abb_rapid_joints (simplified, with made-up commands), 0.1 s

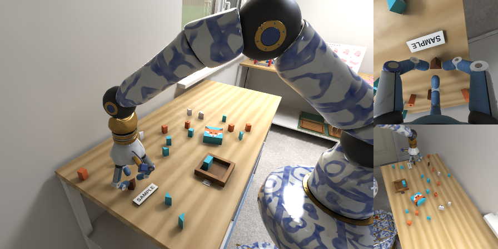R joints -29 49 -12 81 12 52 -25, 570 198 41, -1 0 -100, 78 62 0, 30, tips 0 -23 133, 20 11 133, -20 11 133. Torso joints 510. Base. Camera 247 479 489, 40 -75 -52, -87 -50 5
MoveAbsJ [-28.7,48.7,-11.9,81.2,11.7,51.7,-25.2], v10, fine, tool0;
g_MoveTo 29.9;
Set_thumb [0.0,-22.7,132.5];
Set_index [19.9,11.2,133.0];
Set_middle [-20.4,11.2,133.1];
Set_torso [510.4];
Set_base [0.0,0.0,0.0];

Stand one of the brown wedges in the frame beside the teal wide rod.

MoveAbsJ [-28.6,48.6,-11.8,81.6,11.7,51.0,-25.6], v20, fine, tool0;
g_MoveTo 29.7;
Set_thumb [0.0,-21.3,132.6];
Set_index [18.4,10.2,133.0];
Set_middle [-19.6,10.8,133.0];
